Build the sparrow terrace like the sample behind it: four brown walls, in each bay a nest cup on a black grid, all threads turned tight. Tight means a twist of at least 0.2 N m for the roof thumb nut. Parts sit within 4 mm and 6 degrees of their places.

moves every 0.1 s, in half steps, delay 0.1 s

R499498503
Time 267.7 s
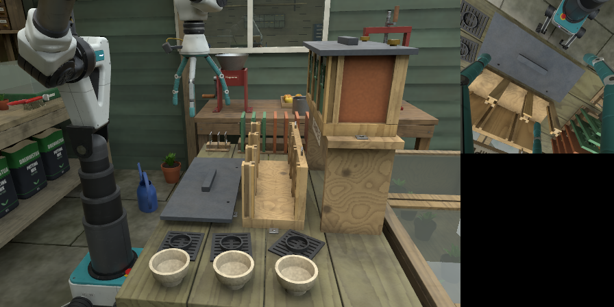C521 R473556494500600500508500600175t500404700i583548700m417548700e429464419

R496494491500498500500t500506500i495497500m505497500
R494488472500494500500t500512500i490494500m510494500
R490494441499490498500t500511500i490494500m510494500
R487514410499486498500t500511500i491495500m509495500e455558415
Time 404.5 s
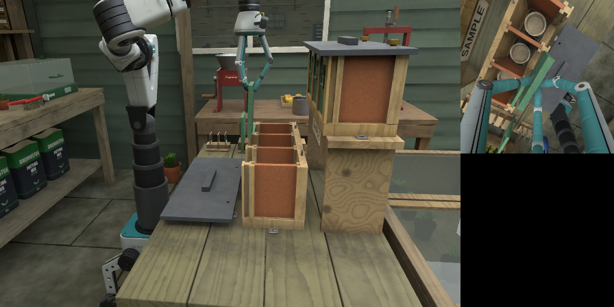C521 R511543489500600494401500511006t500485699i505504697m496504698e432496461

Rt500526490
hold
hold
R497506503501500497500
R495514504502500495500
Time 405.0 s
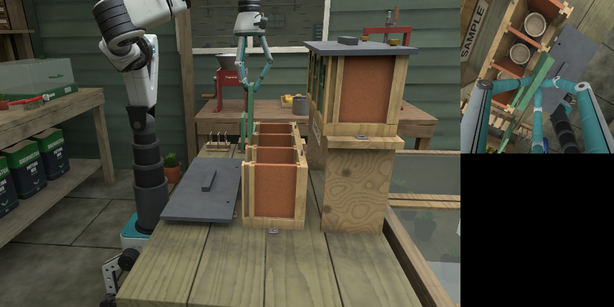C521 R511543489500600493401501511006t500485699i505504697m496504698e432496461

R495520504
R497518503
R498514505
R498512505
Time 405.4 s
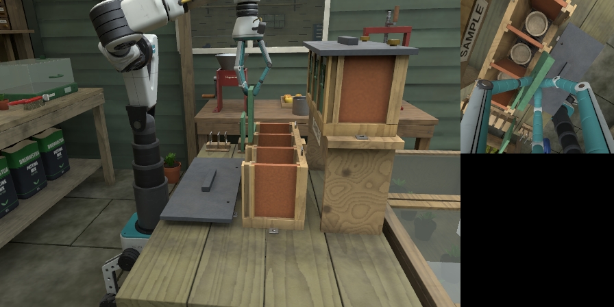C521 R511547489502600494401503511006t500485699i505504697m496504698e431498460

R498508505
R498506505504500498500
hold
R498504501506500498500
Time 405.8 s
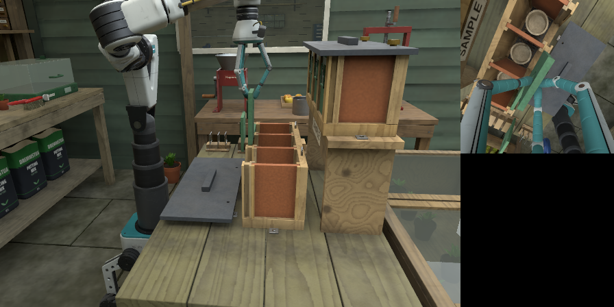C521 R511548489502600495401503511006t500485699i505504697m496504698e430499460

R497504499
R497504497504502500500
hold
Rt500527489
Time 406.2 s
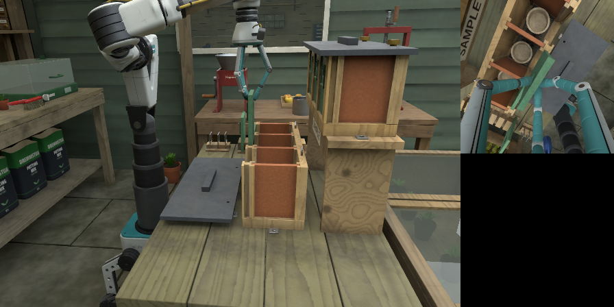C521 R511550489503600497401503511006t500485699i505504697m496504698e429500459

hold
hold
R497516499504500498500
R498538494506500498500
R497566493
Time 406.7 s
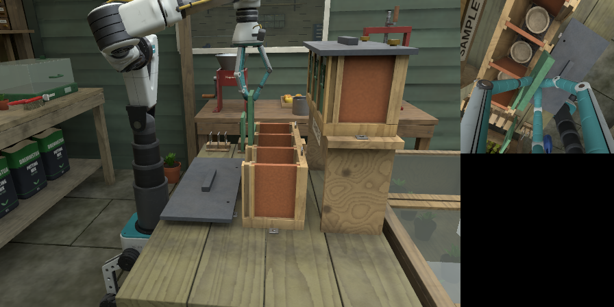C521 R511550489503600498401503512006t500485699i505504697m496504698e429501459

R498586494504500498500
R497604499
R498614501
R496616502m505482495e486530493
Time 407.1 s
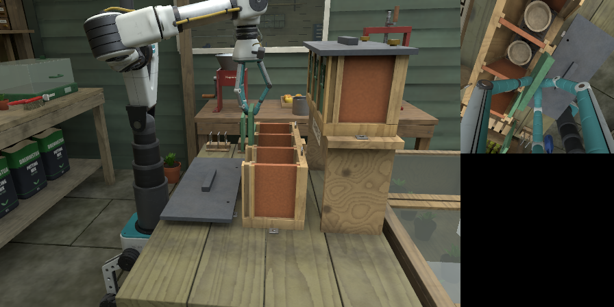C521 R511562488503600501401503512006t500485699i505504697m496504698e427506458

R496610502
R497590503
R496568502t500521492i495487496m504487496
R498540501t500507498i498495499m501495499
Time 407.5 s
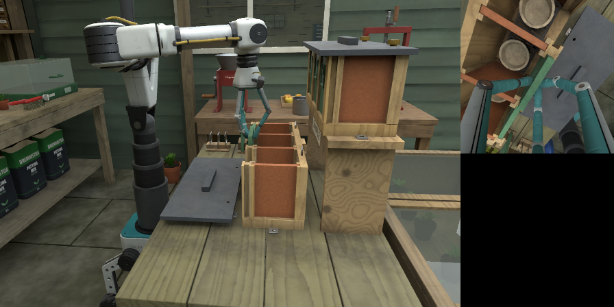C521 R511580488503600501401503512006t500485699i505504697m495504698e425510457

R497520503t500499500i501500500m499500500
Rt500499500i501500500m499500500
Rt500499500i502501500m498501500
R499498503t500499500i502501500m498501500
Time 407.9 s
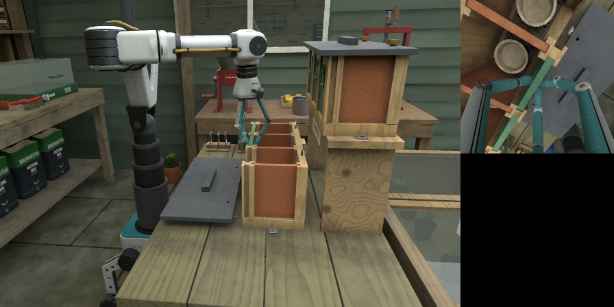C521 R511586488503600501401503512010t500483700i506505698m494505698e425511456

Rt500495499i507504500m493503500
Rt500492500i511505501m488505501
Rt500495500
R497494503t500500501i506502501
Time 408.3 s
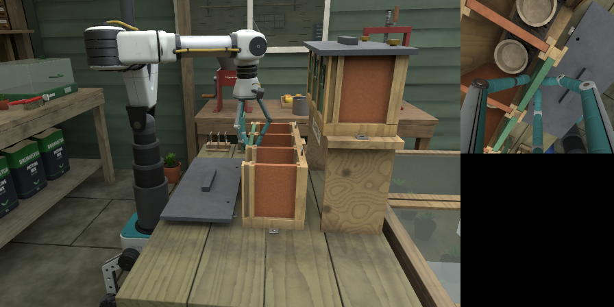C521 R511586488503600501401503512024t500477699i514509698m487509698e425511456

R497474503t500502500m498501501
R498450505
R498422525m499500500
R497406554501500502500
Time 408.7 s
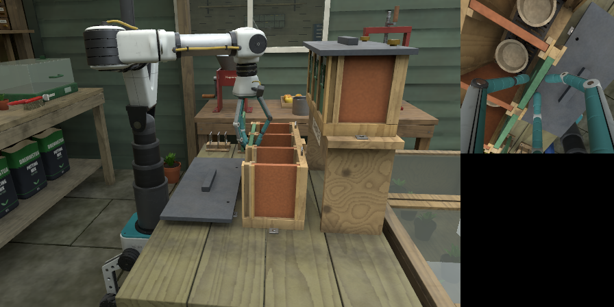C521 R511583488504600501401503512032t500477700i519511699m481511700e425511456

R496414591
R496430622499498503500e550460520
R495452641e561458526
R493466651e568458532
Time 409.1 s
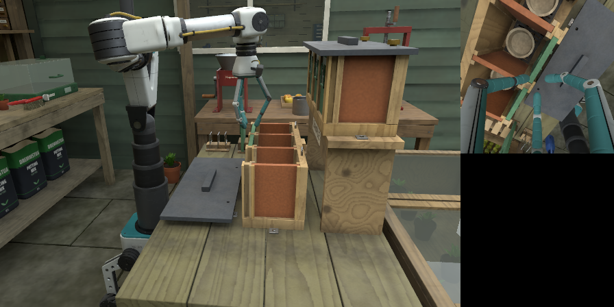C521 R511570499503600501401503512032t500477700i519511699m480511699e430506458

R492476654e572462537
R493484655501500502500e577460543
R493488655
R493494657501500502500
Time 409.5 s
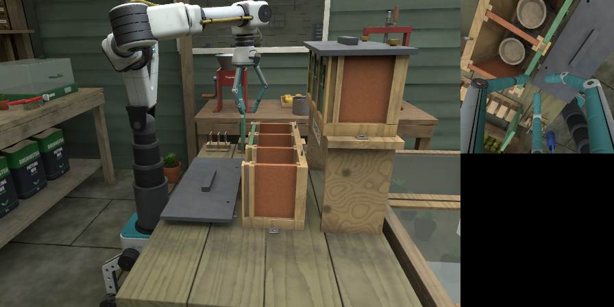C521 R510566522502600500401502511032t500477700i519511699m480511699e441499464

R493498657
R493502657501500502500
R493504655e591472581
R493508655e590474588
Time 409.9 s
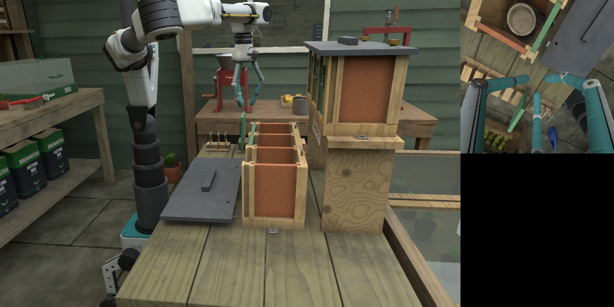C521 R510566546501600500401501511032t500477700i519511699m480511699e457493475

R492516654501500502500e589478595
R494524653e587486602
R493538647e583498602
R493550636e576508600
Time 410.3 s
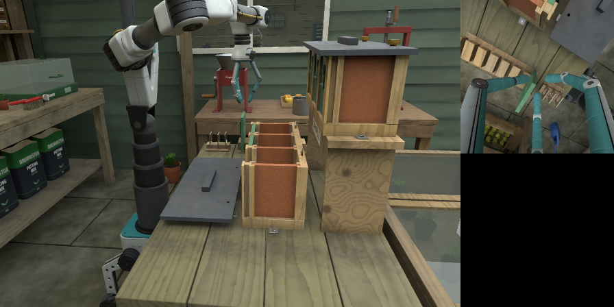C521 R509568570500600500401500511032t500477700i519511699m480511699e472489490

R493560601e556516576
R496562561e537524545
R497548528e517522514
Re508518503
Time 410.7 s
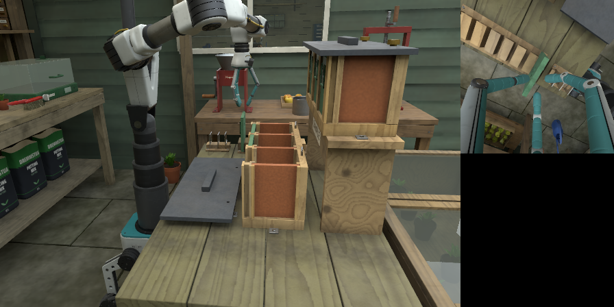C521 R508577588500600499401500511032t500477700i519511699m480511699e482490504

hold
R497502503500500500500
hold
R499498503
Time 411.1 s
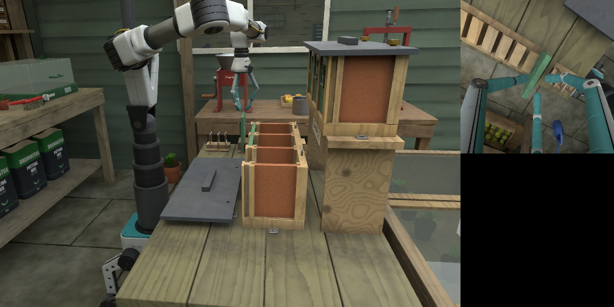C521 R508580589500600500401500511032t500477700i519511699m480511699e483491505

hold
hold
R497518503
R497540503
R497556503
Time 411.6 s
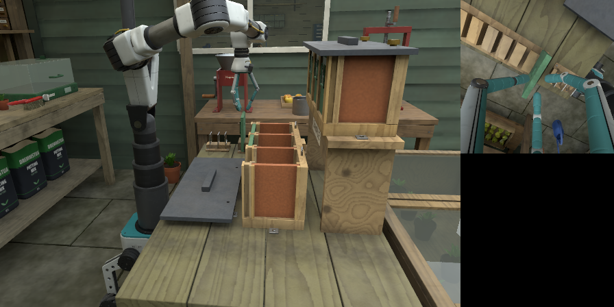C521 R508581589500600500401500511032t500477700i519511699m480511699e483492505

R499558503t500503500i498499500m502499500
R498544501t500509500i494496500m507496500
Rt500511500i490495500m510494500
R497510503t500503499i496498499m504498499
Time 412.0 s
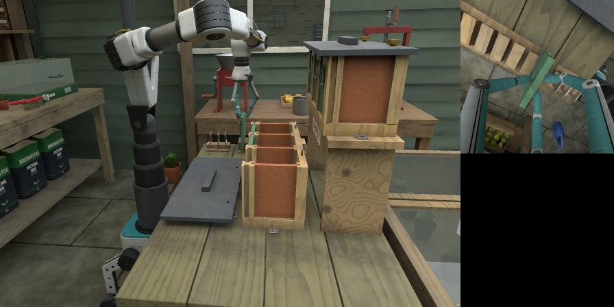C521 R508589589500600500401500511025t500482700i517510699m483510699e485496506

Rt500509497i490494496m511494496
Rt500517493i483488492m518488491
Rt500520492i480486491m520486490
Rt500520492i487486493m512486493
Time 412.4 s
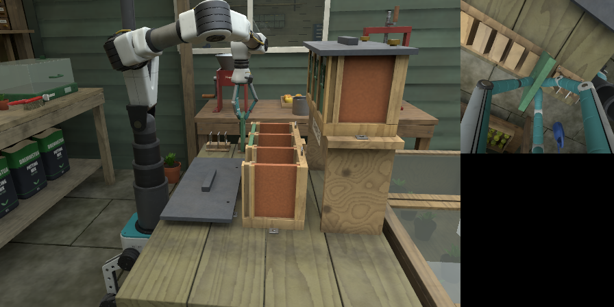C521 R508591589500600500401500511008t500487699i506507697m495507697e485497506

Rt500522492i487485493m512485493
R498494501t500520493i488484493m512484493
R498474501i488483493m511483493
R498448501
R498410501i489483493m510483493
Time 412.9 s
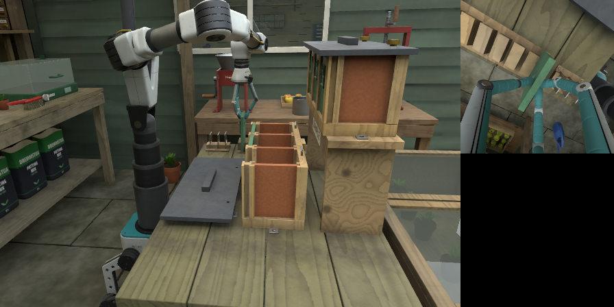C521 R508590589500600500401500511006t500487699i505506697m495506696e485497506

R498382494
R499368472498500501500i490483493m510483494e461444469
R497368447e446444451
R497382416t500522492i491483494m509483494
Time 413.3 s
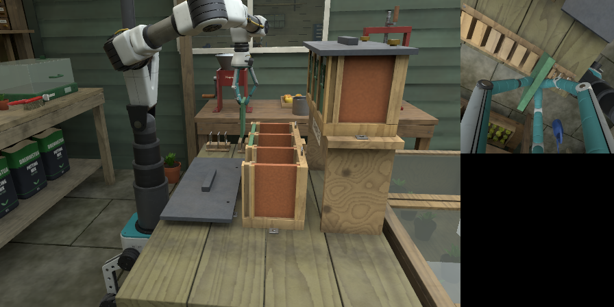C521 R508573586500600500401500511006t500486699i505505697m495505697e482490504

R497396397498500501500
R497412382t500522492i483488491m517488491
R497424375
R496432369496500502500
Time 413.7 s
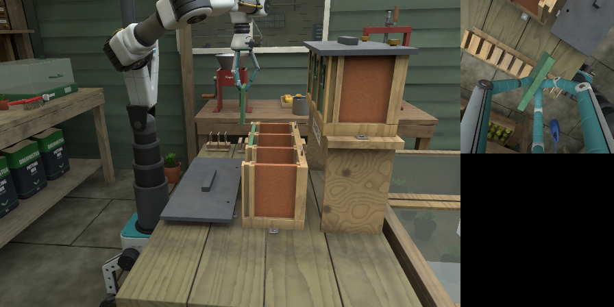C521 R508557570500600499401500511006t500486699i504506697m496506697e471484492

R497438366
R498444364e418512426
R497450362496500500500e419514432
R497454360e418518435
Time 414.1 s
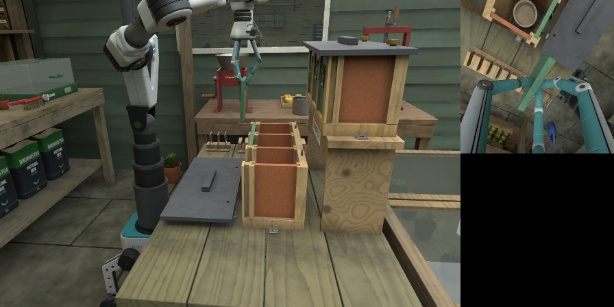C521 R508547549499600499401500511006t500487699i504506697m496506697e459485480

R496458358e420522441
R498462357
R497466356496500502500
R497468356
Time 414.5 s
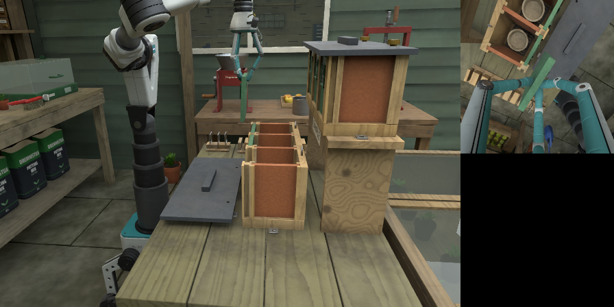C521 R508541526500600498401500511006t500487699i504506697m496506697e446488470

R497470356
R497474356496500500500
R497476356e447522473
R497480356496500500500e451518477
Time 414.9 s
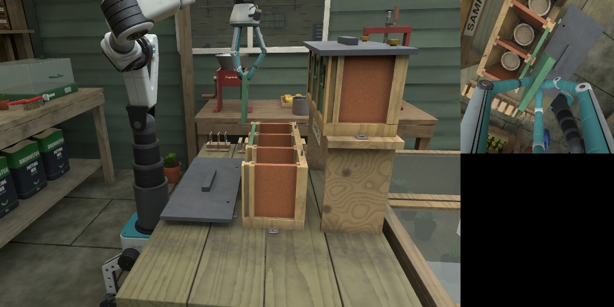C521 R508537503499600497401500511006t500487699i504506697m496506697e437493464

R497484356e455516480
R496490354496500500500
R496498354
R498510357
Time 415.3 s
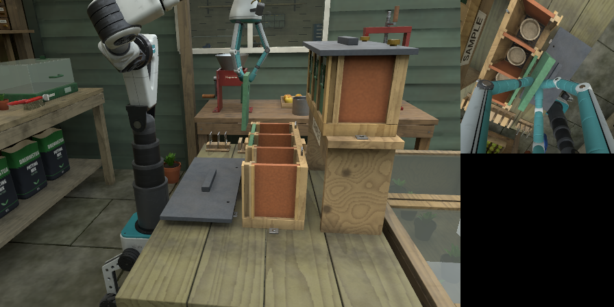C521 R508535479499600496401500511006t500487699i504506697m496506697e430495461

R497524371
R497538406496500500500
R498544444
R497534477
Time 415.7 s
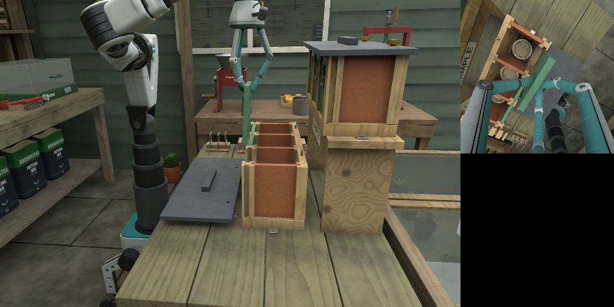C521 R508540460499600495401500511006t500487699i504506697m496506697e426499459

hold
hold
hold
hold
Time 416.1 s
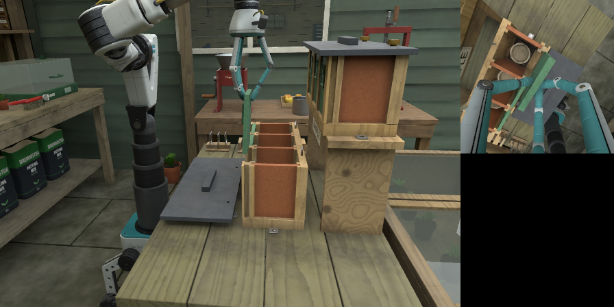C521 R508543458499600493401500511006t500487699i504506697m496506697e425501458

R497498503498500496500
R497498503499500492500
R497506503
R497512503498498494500
R499518503
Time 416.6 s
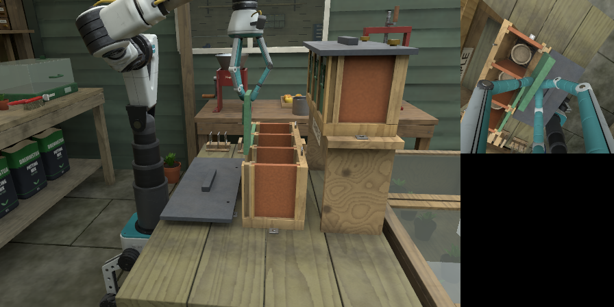C521 R508544458502600493401503511006t500487699i504506697m496506697e423502457

R499518503499500498500
R497514503
R498510505
R498508505502500499500
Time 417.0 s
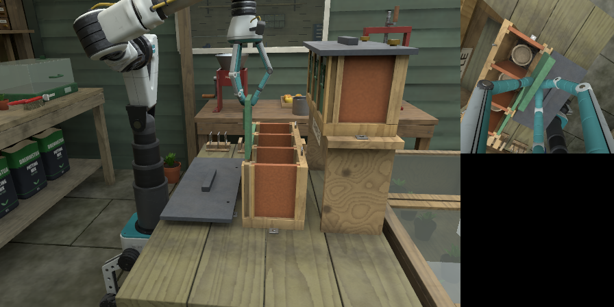C521 R508547458503600492401504511006t500487699i504506697m496506697e422504457

R499504507504500500500
R498504505
R496504502506500499500
R497504499
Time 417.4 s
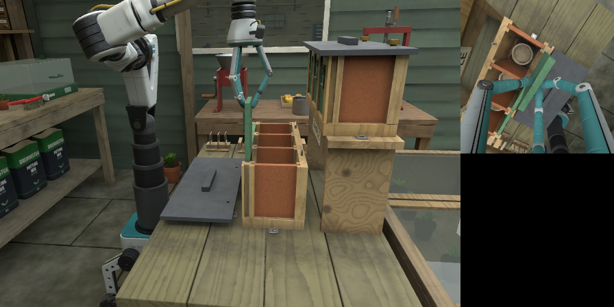C521 R508548458503600494401504511006t500487699i504506697m496506697e421504457

R497504499
R497500499502500499500
hold
hold
